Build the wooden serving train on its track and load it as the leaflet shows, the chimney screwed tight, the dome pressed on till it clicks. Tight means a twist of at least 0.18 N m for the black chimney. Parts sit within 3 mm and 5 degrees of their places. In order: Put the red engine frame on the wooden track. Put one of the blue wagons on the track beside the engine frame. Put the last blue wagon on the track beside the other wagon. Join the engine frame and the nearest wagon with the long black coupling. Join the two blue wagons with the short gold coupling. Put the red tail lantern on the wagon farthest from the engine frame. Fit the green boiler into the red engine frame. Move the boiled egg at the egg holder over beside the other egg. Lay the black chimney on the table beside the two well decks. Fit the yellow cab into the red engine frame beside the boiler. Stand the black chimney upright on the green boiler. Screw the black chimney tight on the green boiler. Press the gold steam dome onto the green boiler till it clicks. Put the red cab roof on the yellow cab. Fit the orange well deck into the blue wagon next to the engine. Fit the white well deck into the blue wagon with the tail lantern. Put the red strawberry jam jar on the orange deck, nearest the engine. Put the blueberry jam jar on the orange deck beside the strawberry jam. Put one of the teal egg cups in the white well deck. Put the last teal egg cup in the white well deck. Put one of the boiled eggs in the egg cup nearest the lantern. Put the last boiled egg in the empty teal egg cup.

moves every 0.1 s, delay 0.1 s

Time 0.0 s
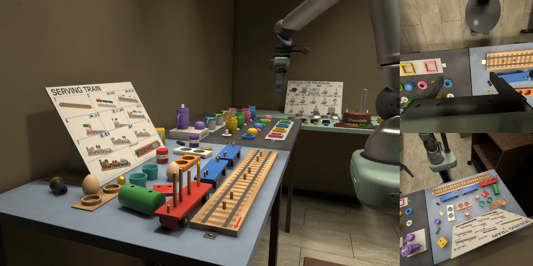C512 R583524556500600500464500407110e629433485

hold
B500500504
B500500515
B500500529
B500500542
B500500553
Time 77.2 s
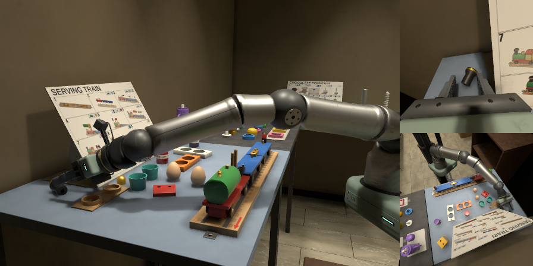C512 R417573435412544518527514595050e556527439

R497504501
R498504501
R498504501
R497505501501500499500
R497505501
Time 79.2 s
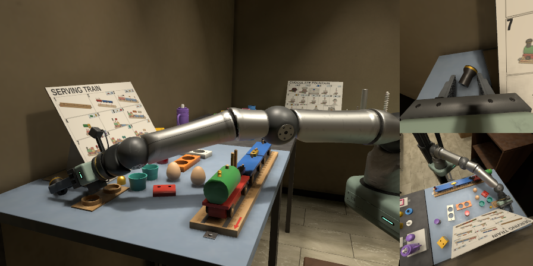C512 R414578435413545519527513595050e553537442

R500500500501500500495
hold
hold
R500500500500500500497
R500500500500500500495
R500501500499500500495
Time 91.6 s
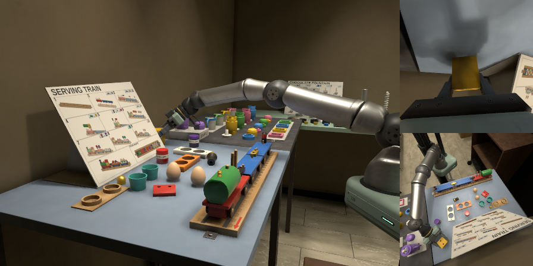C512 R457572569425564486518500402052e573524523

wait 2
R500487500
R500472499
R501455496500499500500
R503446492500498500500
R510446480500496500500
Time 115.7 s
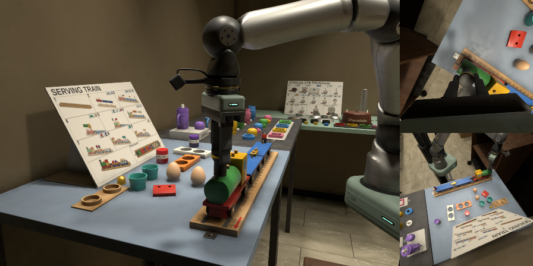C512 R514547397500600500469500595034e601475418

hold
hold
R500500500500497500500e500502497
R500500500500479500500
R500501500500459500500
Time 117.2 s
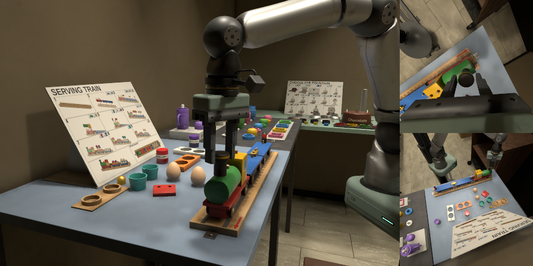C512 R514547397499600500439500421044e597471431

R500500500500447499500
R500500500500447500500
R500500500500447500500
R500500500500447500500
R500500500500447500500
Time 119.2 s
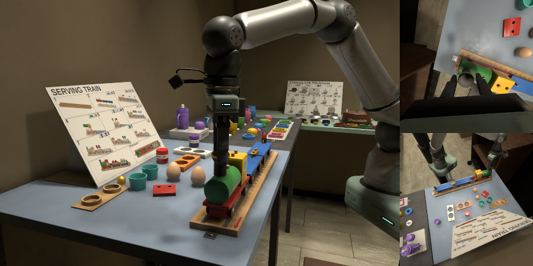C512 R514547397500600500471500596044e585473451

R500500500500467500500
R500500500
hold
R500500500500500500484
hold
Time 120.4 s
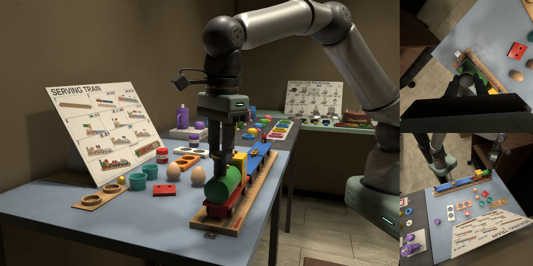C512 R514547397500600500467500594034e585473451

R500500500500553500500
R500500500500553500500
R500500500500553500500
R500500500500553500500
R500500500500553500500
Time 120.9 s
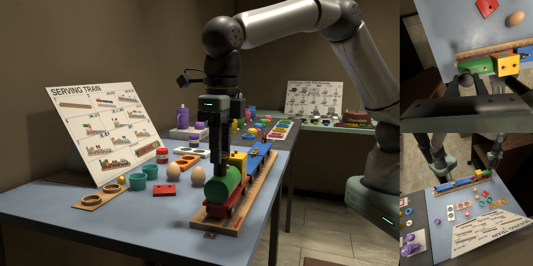C512 R514547397501600500563500578034e588472446

R500500500500553500500
R500500500500553500500
R500500500500554500500
R500500500500554500500
R500500500500553500500
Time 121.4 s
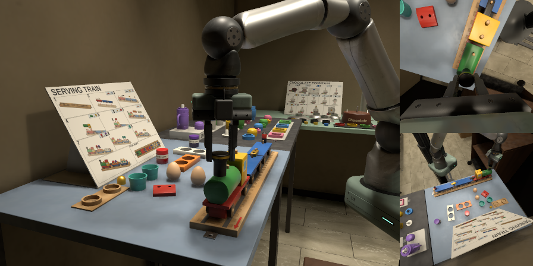C512 R514547397500600499599500486034e591471441

R500500500501553500500
R500500500501553500500
R500501500500553500500
R500501500500553500500
R500501500501554500500
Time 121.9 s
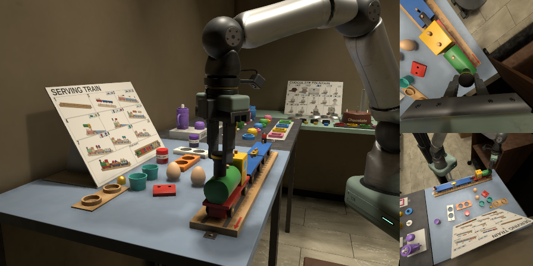C512 R514547397500600499540499408034e594471436

R500501500501554500500
R500501500500553500500
R500501500501553500500
R500501500501553500500
R500501500500553500500
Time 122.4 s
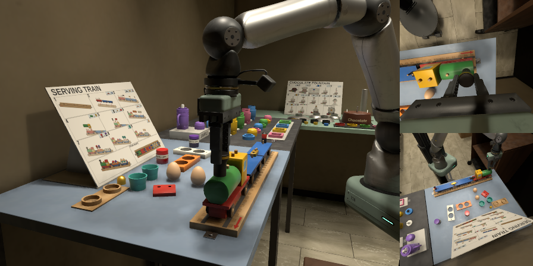C512 R514547397500600500442500418034e597471431

R500501500500553500500
R500501500501553500500
R500501500501553499500
R500501500500553499500
R501501500500553500500
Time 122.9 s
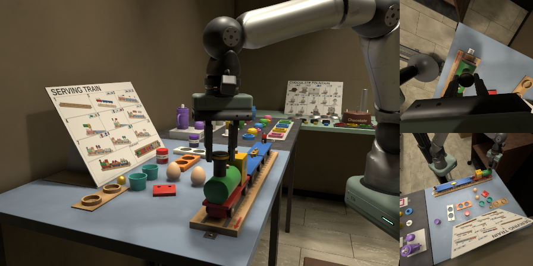C512 R514547397500600500400500506034e599473425

R501501500500554500500e505505485
R500501500500554499500
R500501500500553499500
R501501500500549500500
R501501500500530500500
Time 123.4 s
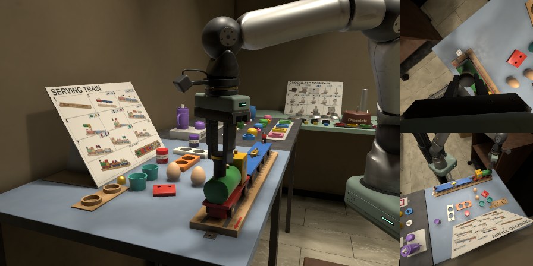C512 R514547397500600500453500588034e601475418

R500500500500510500500
hold
hold
R500500500500500500510
hold
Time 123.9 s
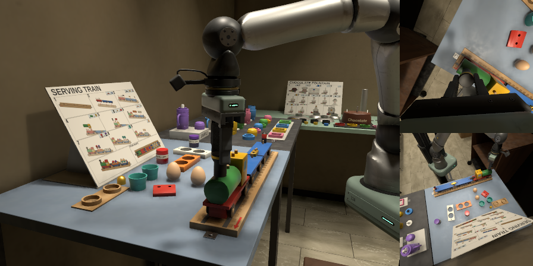C512 R514547397500600501470500595034e602475418

hold
hold
R500500500500496500500
R500500500500477500500
R500500500500457500500
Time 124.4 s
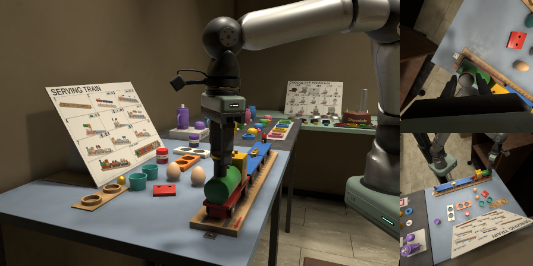C512 R514547397500600501455499589044e601475419

R500500501500449499500
R500500500500447499500e496497508
R499500500500447500500
R500500500499447500500
R500500501499447500500
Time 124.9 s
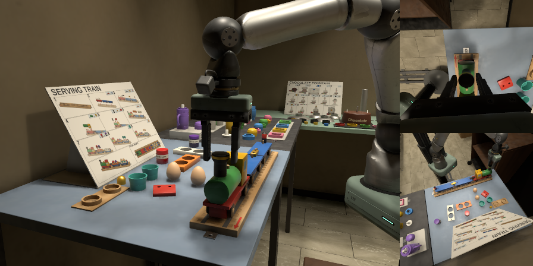C512 R514548397500600500401500510044e599473424

R500500500500447500500
R500500500500447500500
R500500500500447500500
R500500500500447500500
R500500499500447500500
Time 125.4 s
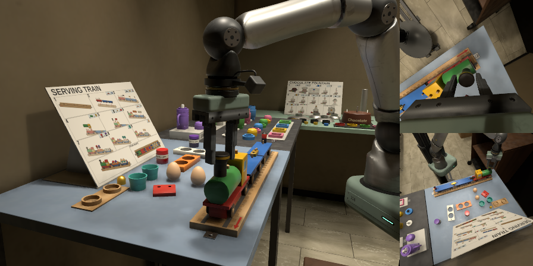C512 R514548397499600500440500420044e597471431

R500500500500447500500
R500500500500447500500
R500500500500447500500
R500500500500447500500
R500500500500447500500
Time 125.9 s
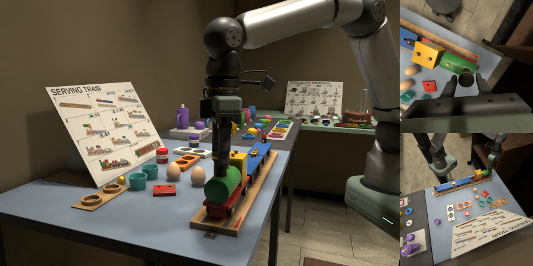C512 R514548397499600500537500407044e594470436

R500500500500447499500
R500500500500447500500
R500500500500446500500
R500500500500447500500
R500500500500447500500
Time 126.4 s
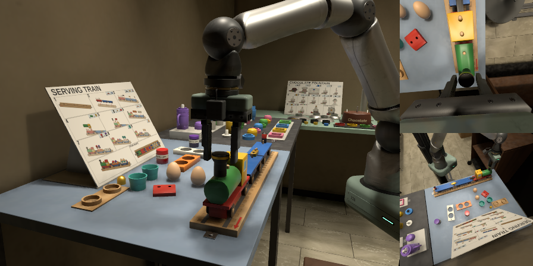C512 R514548397500600500599500483044e591471442

R500500500500447500500
R500500500500447500500
R500501500500447500500
R500500500500447500500e496502506
R500500500500447500500
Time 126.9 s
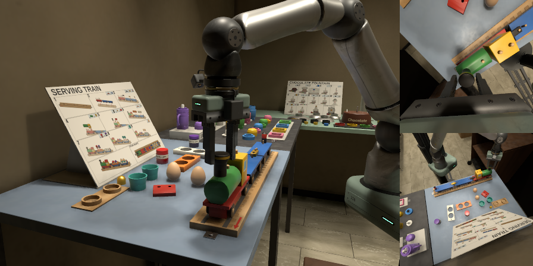C512 R514548397500600500566500575044e588472446

R500500500500447500500
R500500501500447500500
R500500500500447500500
R500500500500447500500
R500500500500450500500
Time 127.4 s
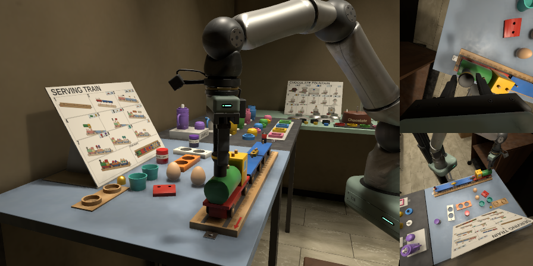C512 R514547397500600501470499595044e585473451

R500500500500469499500
hold
R500500500500499500500
R500500500499500500484
hold
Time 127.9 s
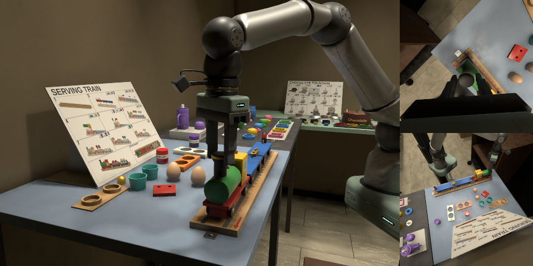C512 R514547397500600500445500584035e584474453

hold
hold
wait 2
R500500500500523500500
R500500500500546500500
R500501500500553500500
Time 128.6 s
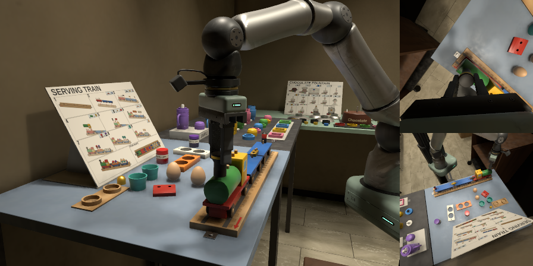C512 R514547397500600500477500597034e585473451

R500501500500553500500
R500501500500553500500
R500501500500553500500
R500501500500553500500
R500501500501553500500
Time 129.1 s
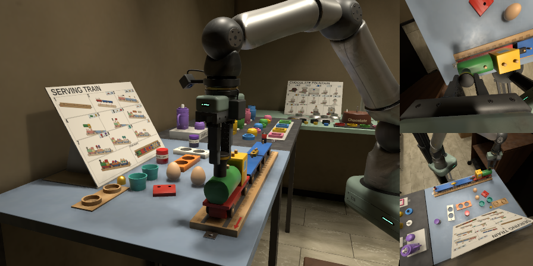C512 R514548397500600499571500571034e589471446

R500501500501553500500
R500501500500553500500
R500501500500553500500
R500501500500553500500
R500501500500553500500
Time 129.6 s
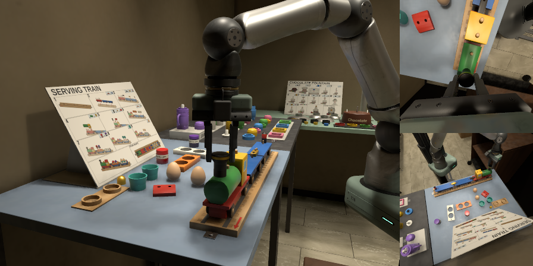C512 R514548397500600499597500477034e592471441

R500501500500553500500
R500501500500553500500
R500501500500553500500
R500501500500554500500
R500501500500554500500
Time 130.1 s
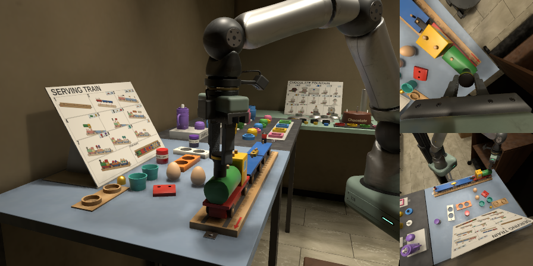C512 R514548397499600500530500405034e594470436

R500501500500553500500
R500501500500553500500
R500501500500553500500
R500501500500553500500
R500501500500553500500
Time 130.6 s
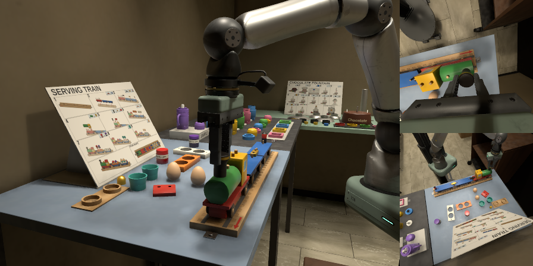C512 R514548397499600500435500424034e597471431

R500501500500553500500
R500501500500553500500
R500501500500553500500e505504486
R500501500500554500500
R500501500500554500500
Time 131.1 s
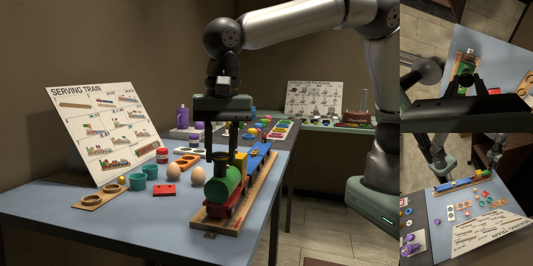C512 R514548397500600500401500517034e599473424

R500501501500553500500
R500501500501553500500
R500501500501553499500
R500501500500549500500
R500501500500531500500
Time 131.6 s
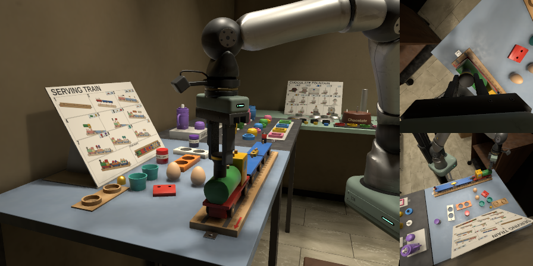C512 R514548397500600500461500592034e601475418

hold
hold
hold
R500501500500500500510
hold
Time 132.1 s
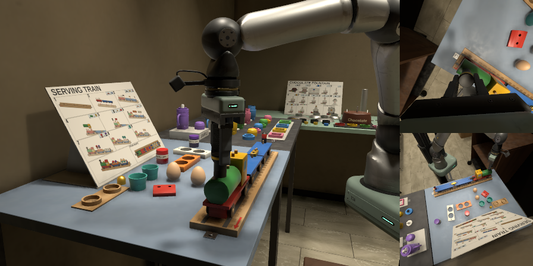C512 R514548397500600500470500595044e601476418

R500500500
hold
R500500500500487500500
R500500500500466500500
R500500501500452500500
R500499501500447500500
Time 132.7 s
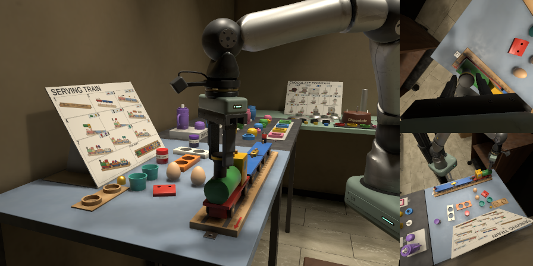C512 R514548397500600500439500580044e600474421

R500500500500447500500
R500500499500447500500
R500500500499447500500
R500500500499447500500
R500500501500447500500
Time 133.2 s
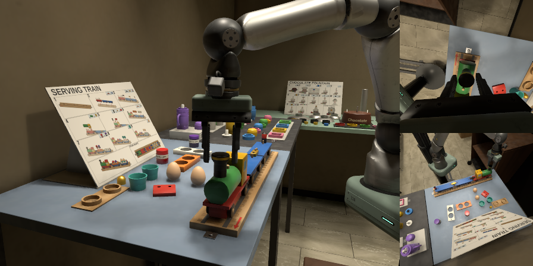C512 R514548397500600500401500490044e598472427

R500500500500447500500
R500500500500447500500
R500500500500446500500
R500500500500446500500
R500500500500447500500
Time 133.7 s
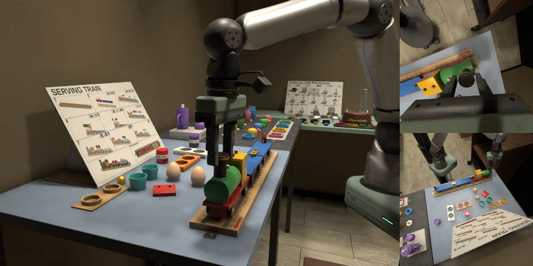C512 R514548397499600500458500409044e596471433

R500500500500447500500
R500500500500447500500e496500506
R500500500500447500500
R500500499500447500500
R500500501500447500500
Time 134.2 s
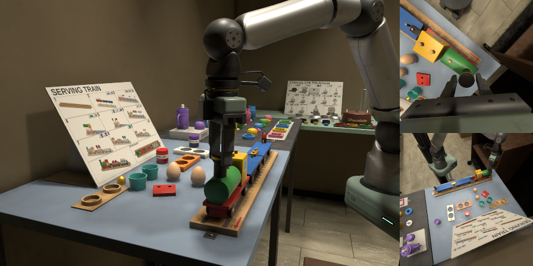C512 R514548397499600499555500417044e594470438

R500500500500447500500
R500500500500447500500
R500500500500447500500
R500500500500447500500
R500500500500447500500
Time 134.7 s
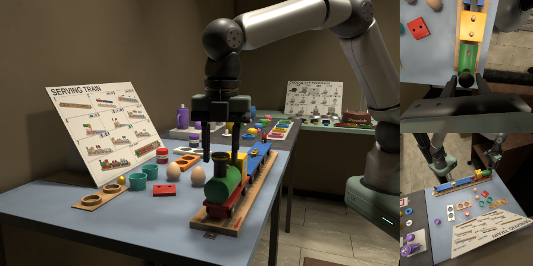C512 R514548397500600499600500504044e590471443

R500500500500447500500
R500500500500447500500
R500500500500447500500
R500500500500447500500
R500500500500447500500
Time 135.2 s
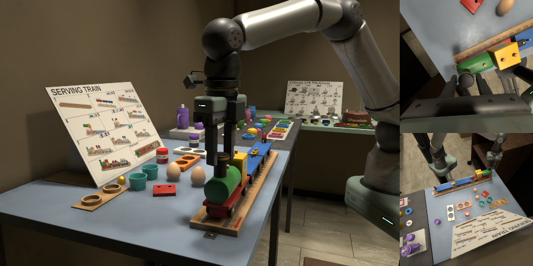C512 R514548397501600500549500587044e587472448

R500500500500447500500
R500500500499447500500
R500500500499447500500
R499500500500459500500
R500500500500481500500
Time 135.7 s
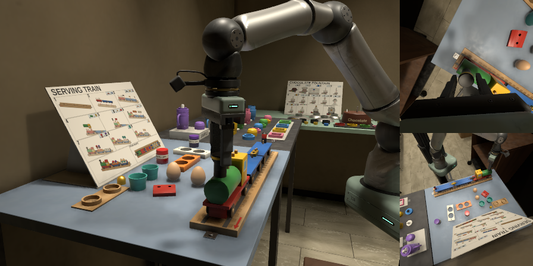C512 R514548397500600500453500588044e584474453

R500500500500495500500
hold
R500501500500501500484
hold
R500500500
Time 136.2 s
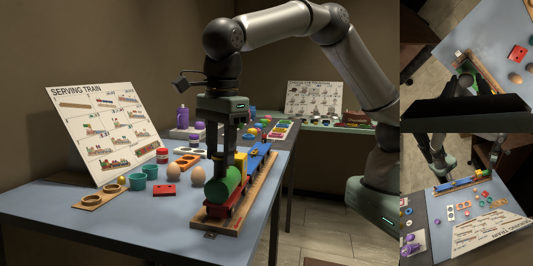C512 R514548397500600500445500584035e584474453

hold
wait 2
R500500500500521500500
R500500500500543500500
R500500500500550500500
R500500500500550500500
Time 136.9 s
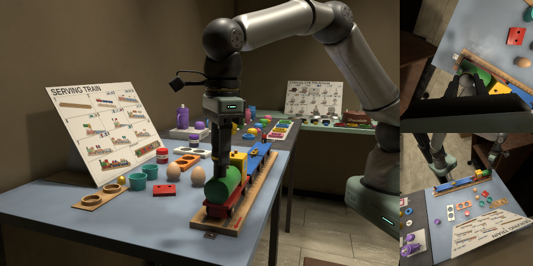C512 R514548397500600500494500600034e585473451

R500500500500550500500
R500500500500550500500
R500500500500550500500
R500500500500551500500
R500500500500551500500
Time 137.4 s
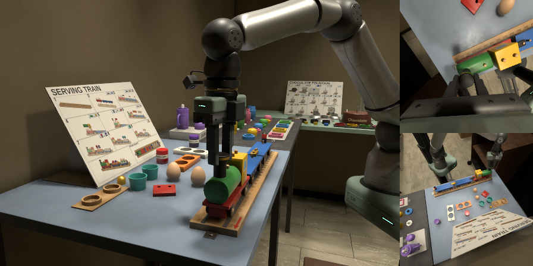C512 R514548397501600500579500562034e588472446

R500500500500550500500
R500500500500550500500
R500500500500550500500
R500500500500550500500
R500500500501551500500
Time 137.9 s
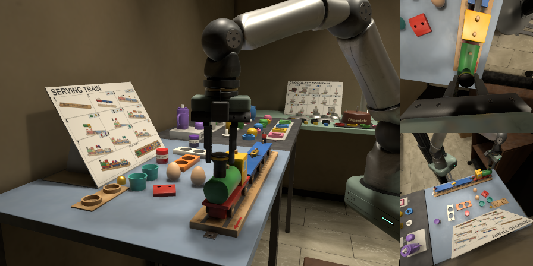C512 R514548397500600499596500470034e591471441

R501500500501551500500
R501500500500550500500
R500500500500550500500
R500500501500550500500
R500500500501550500500
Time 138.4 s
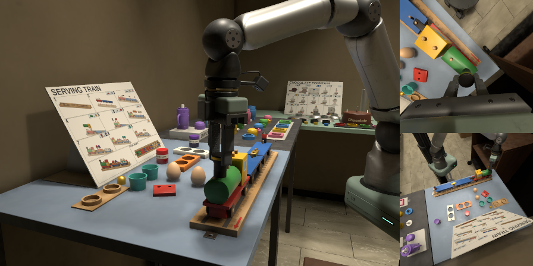C512 R514548397500600499530499405034e594471437

R500500500501551500500
R500500500500551500500e506501487
R500500500500550500500
R500500500501550500500
R500500500501550500500
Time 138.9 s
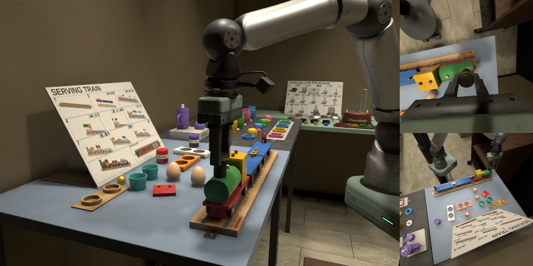C512 R514548397500600500438499422034e597471430

R500500500501550500500
R500500500500550500500
R500500500500550500500
R500500500500551499500
R500500500500551499500
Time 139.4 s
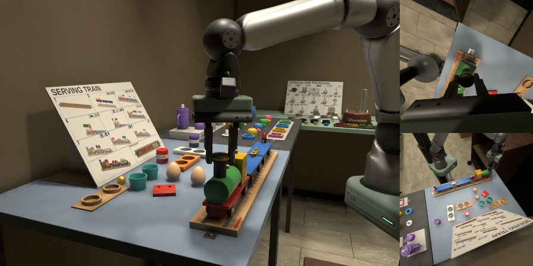C512 R514548397500600500400500507034e599473425

R501500500501548500500
R501500500501539500500
R500500500500529500500
R500500500500524500500
R500500500500524500500
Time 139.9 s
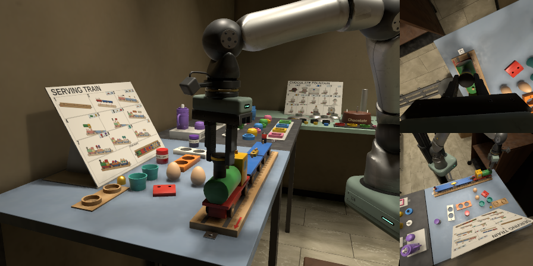C512 R514548397500600501428499569034e600474421

R501500500500524499500
R501500500500522499500
R501500500499514500500
R500500499499506500500
hold
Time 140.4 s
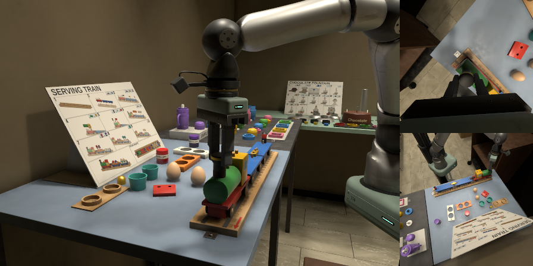C512 R514548397500600500451500587034e601475419

hold
R501500499500501500510
hold
hold
hold
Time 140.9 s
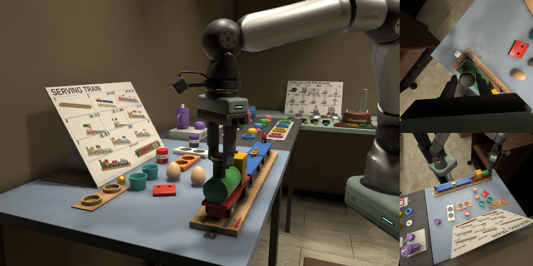C512 R514548397500600500452500588044e601475419

R500500501500500500500
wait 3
R500488500
R498476502
R488472510499498502500
R476477520498496504495
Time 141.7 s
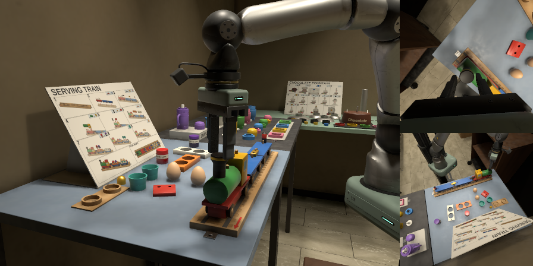C512 R514541398500600500452500587044e600474421

R466492529497495506500
R460509534496494507500
R458518536495494506500
R458517537495494507500
R458517537495494507500
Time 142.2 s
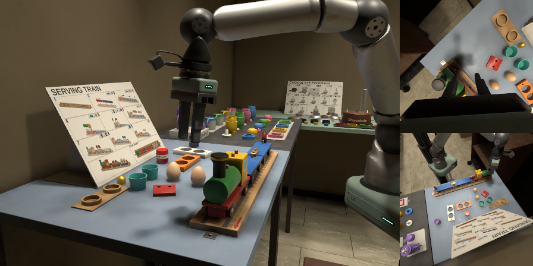C512 R493542415489599492443500582039e588478430

R458517536495494507500
R458517536495494507500
R458516536494494507500
R458516536494494507500
R458517536494494507500
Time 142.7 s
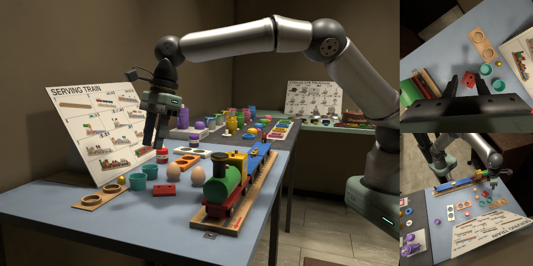C512 R470551435479596481433500575039e571490444

R459518534494493506500
R461520533494494506500
R470526526496496505500
R481531516497497503500
R490528506
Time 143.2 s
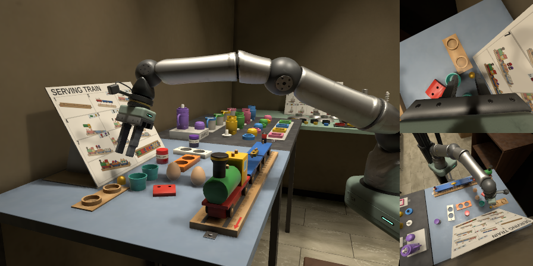C512 R451563452473591470426500567039e556513462

R496521503
R500512499
R500506499
hold
R500500500
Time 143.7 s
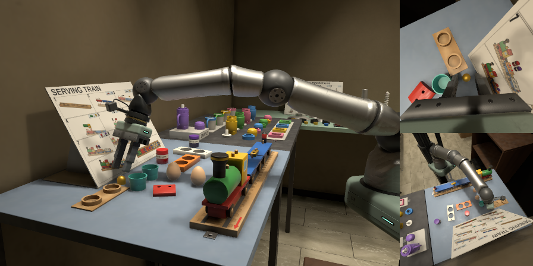C512 R449571453472591469425500567039e555515462

hold
hold
R501510500
R501519500
R500520499500500501500
R500515500
